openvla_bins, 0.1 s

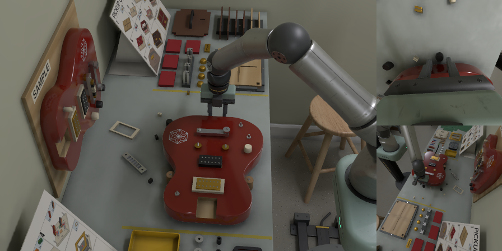R 99 -35 1686, 2 71 70, 100 6 -8, 36. Base. Camera 1207, -2 -71 -70

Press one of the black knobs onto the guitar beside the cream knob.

129 132 133 128 128 128 84 128 128 128
